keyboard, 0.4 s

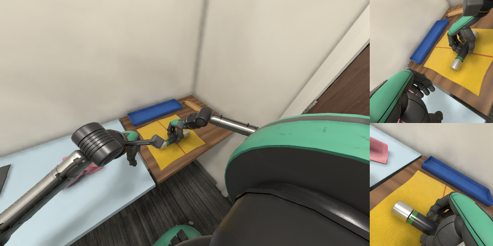R -19 476 408, -19 97 -13, -66 -2 75, 34, tips 15 18 125, 20 68 126, 4 67 125, -12 65 121, -28 63 110. L -141 386 243, 0 100 -1, 15 -1 -99, 42, tips 15 -18 124, 21 -75 125, 4 -75 125, -12 -76 122, -28 -78 109. Base. Head -41 37. Camera 1303, 6 67 74, 100 -8 0

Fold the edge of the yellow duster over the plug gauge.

R> d41 r30 w2 i3 q3 l3 z9 thumb 0 1 0 index 0 7 0 middle 0 8 0 ring 0 9 0 little -1 13 0 L> d55 f37 w34 q8
